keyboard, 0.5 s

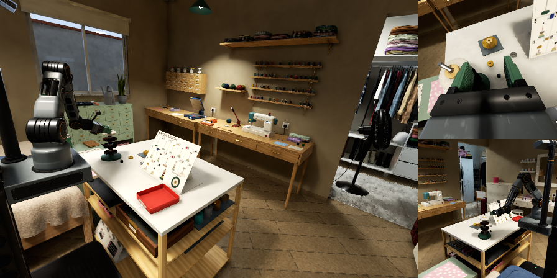R -670 393 1251, 70 37 60, 65 1 -76, 60. Base. Camera 1428, 3 31 95, 100 -8 0

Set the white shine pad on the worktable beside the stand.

> a59 r8 w67 q2 l1
